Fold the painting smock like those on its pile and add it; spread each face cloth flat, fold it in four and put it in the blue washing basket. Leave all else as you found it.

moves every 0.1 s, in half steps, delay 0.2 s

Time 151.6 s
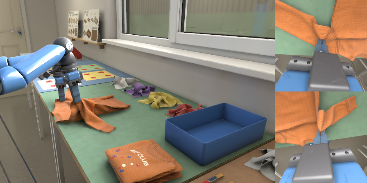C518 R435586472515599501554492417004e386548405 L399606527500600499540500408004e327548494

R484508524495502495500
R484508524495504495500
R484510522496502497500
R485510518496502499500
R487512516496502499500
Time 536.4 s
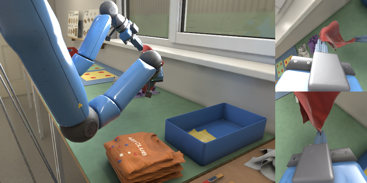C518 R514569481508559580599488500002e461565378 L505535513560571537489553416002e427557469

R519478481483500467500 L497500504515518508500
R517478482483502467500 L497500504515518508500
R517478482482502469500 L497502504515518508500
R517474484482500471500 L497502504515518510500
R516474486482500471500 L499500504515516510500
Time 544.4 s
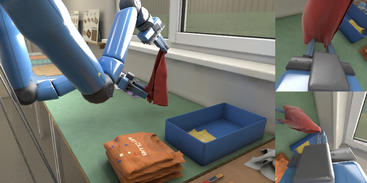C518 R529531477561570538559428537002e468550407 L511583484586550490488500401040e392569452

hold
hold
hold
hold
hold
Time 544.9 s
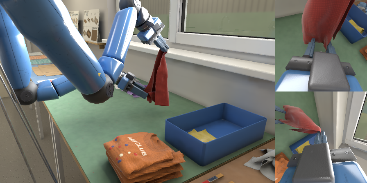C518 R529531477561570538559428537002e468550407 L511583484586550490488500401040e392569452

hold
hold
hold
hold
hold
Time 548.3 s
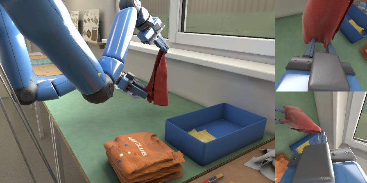C518 R529531477561570538559428537002e468550407 L511583484586550490488500401040e392569452

hold
hold
hold
hold
hold
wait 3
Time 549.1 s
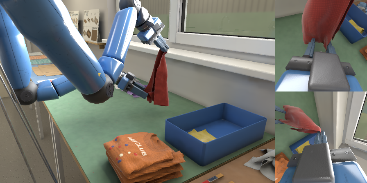C518 R529531477561570538559428537002e468550407 L511583484586550490488500401040e392569452

hold
L500500498500500500490
L499500496500500500490
L499498494500500500490
L499498494
L497500491
L497500491500500500490
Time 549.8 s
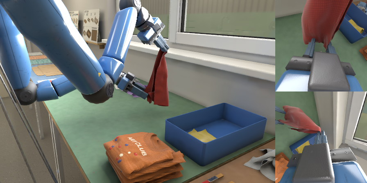C518 R529531477561570538559428537002e468550407 L510583483586550490488500401040e391569452

L499498494500500500490
L499498496500500500490
hold
L500500500498500500490
L500500500498500500490
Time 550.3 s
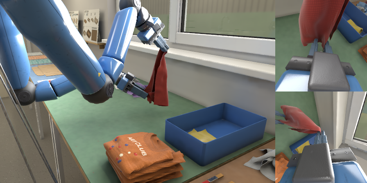C518 R529531477561570538559428537002e468550407 L510583481586550490489500401020e390569451

L500500500500500500490
hold
hold
hold
hold
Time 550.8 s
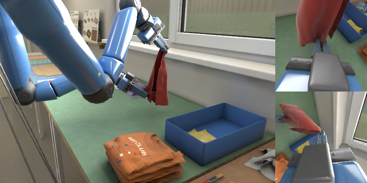C518 R529531477561570538559428537002e468550407 L510583481586550490489500401010e390569451

hold
hold
hold
hold
hold
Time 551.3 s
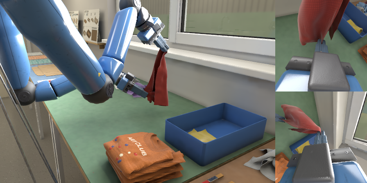C518 R529531477561570538559428537002e468550407 L510583481586550490489500401002e390569451

hold
hold
hold
hold
hold
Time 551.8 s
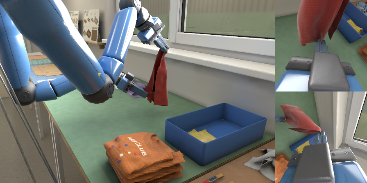C518 R529531477561570538559428537002e468550407 L510583481586550490489500401002e390569451

hold
hold
L495496505500502500500
L488492510502504502500
L483488518501506504500
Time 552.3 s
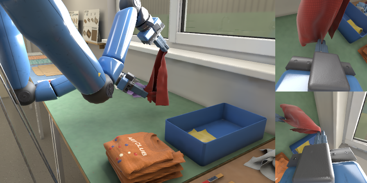C518 R529531477561570538559428537002e468550407 L510583481586550490489500401002e390569451

L480484523501508506500
L478482527503508509500
L478482527503508509500
L483486520501506506500
L488490512499504504500
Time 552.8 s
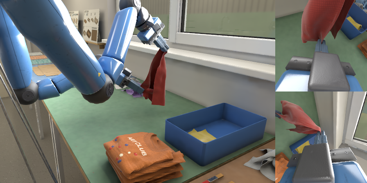C518 R528531477561570538559428537002e468550407 L505579487583554486483500402002e392569453

L493496507
L498498502500502500500
hold
hold
hold
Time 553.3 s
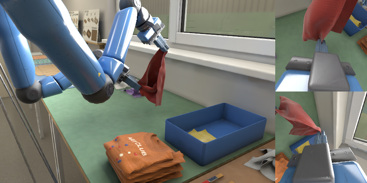C518 R529531477561570538559428537002e468550407 L502577490580557483479500402002e394569455

hold
hold
hold
hold
hold
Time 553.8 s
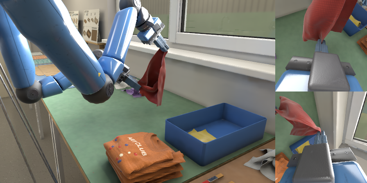C518 R529531477561570538559428537002e468550407 L502577490580557483479500402002e394569455

L500500500
hold
hold
hold
hold
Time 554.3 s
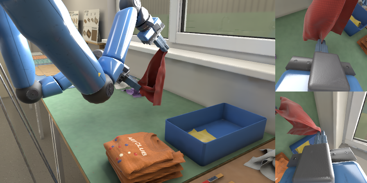C518 R529531477561570538559428537002e468550407 L503577490580557483479500402002e394569455

hold
hold
hold
hold
hold
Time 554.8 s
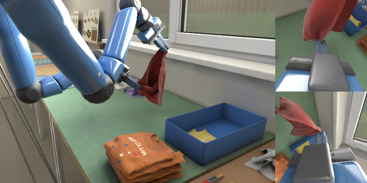C518 R529531477561570538559428537002e468550407 L503577490580557483479500402002e394569455

hold
hold
hold
hold
hold
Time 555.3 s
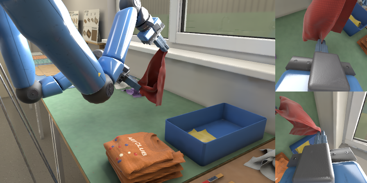C518 R529531477561570538559428537002e468550407 L503577490580557483479500402002e394569455

hold
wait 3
R498496500500500498500 L502498498
R498492500 L505494497
R500486500502500498500 L507490495500500498500
R500480498503500496500 L511488492
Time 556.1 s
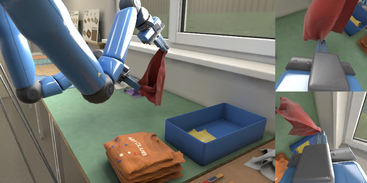C518 R528531477561569538559428537002e468550407 L503577490580557483479500402002e394569455

R500476498503500494500 L516486490499500496500
R500474500505500495500 L516482490499500496500
R500472500505500495500 L516480488499500496500
R498470500503500494500 L518480489499500496500
R498470500503500494500 L518482489499500496500
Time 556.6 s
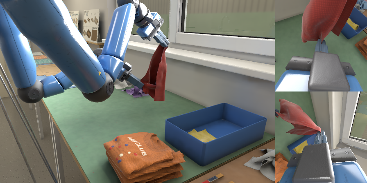C518 R529526476564566540556425535002e468549408 L506574488582555482479500402002e396568456

R500472500503500494500 L516482490499500496500
R500478500503500494500 L516484490501500496500
R500480500503500496500 L513486492501500496500
R500484500503500496500 L509490493
R500490500 L505494497498500498510
